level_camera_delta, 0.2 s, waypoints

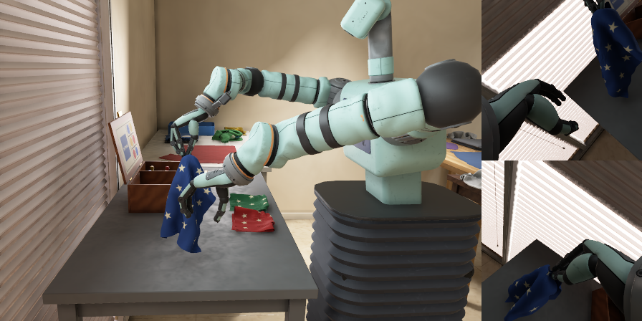R -132 206 909, 2 97 -26, -100 0 -8, 0, tips 12 32 105, 17 41 105, 3 42 104. L -66 285 715, -15 98 16, 98 17 -12, 43, tips 13 -11 104, 18 -67 105, 3 -67 106. Base. Camera 478, 1 24 97, 100 -3 0

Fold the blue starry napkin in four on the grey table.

R501517494501500500500t504521491i499485493m500497499 L494512503500500500501t500501500i500501500m500500500 B500501500
